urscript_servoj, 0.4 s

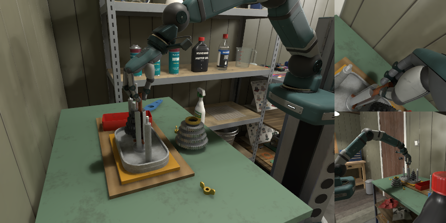R joints -16 39 72 33 0, 727 211 996, 0 0 -100, 96 28 0, 3, tips 16 38 124, 24 55 125, 7 56 125. Torso joints 566. Camera 716 764 1176, -11 -92 -38, -99 12 1
servoj([-0.2851, 0.6723, 1.2504, 0.5737, -0.0032])
rq_move(247)
set_thumb([0.016, 0.038, 0.124])
set_index([0.024, 0.055, 0.125])
set_middle([0.007, 0.056, 0.125])
set_torso([0.566])

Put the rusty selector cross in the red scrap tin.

servoj([-0.2841, 0.6317, 1.1120, 0.7528, -0.0038])
rq_move(255)
set_thumb([0.017, 0.048, 0.121])
set_index([0.023, 0.050, 0.124])
set_middle([0.006, 0.051, 0.123])
